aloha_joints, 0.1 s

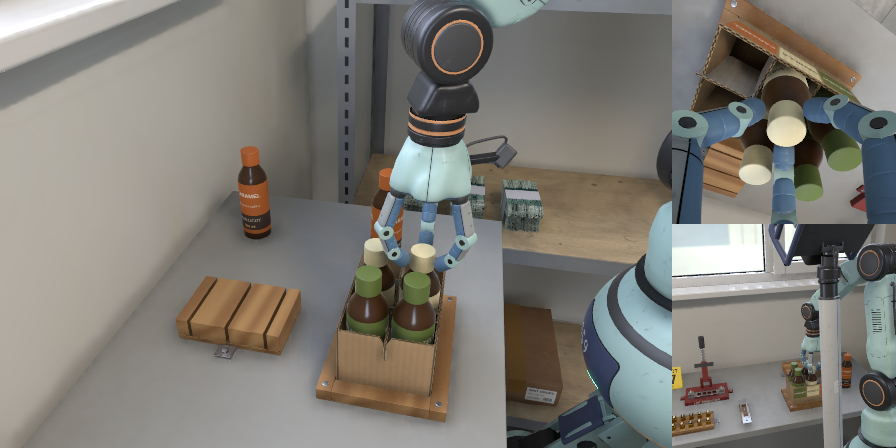R joints -15 -2 127 -3 47 -68, 319 88 1015, 0 0 -100, 8 100 0, 35, tips 0 -25 147, 22 13 146, -22 13 147. Torso joints 262. Base. Camera 336 640 1399, 14 -83 -54, -99 -16 -1
[-0.267, -0.033, 2.212, -0.052, 0.814, -1.193, 0.24, 0.000, -0.025, 0.147, 0.022, 0.013, 0.146, -0.022, 0.013, 0.147, 0.262, 0.000, 0.000, 0.000]

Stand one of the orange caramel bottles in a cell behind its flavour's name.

[-0.265, -0.049, 2.196, -0.050, 0.846, -1.198, 0.29, 0.000, -0.028, 0.147, 0.025, 0.015, 0.146, -0.025, 0.015, 0.147, 0.262, 0.000, 0.000, 0.000]
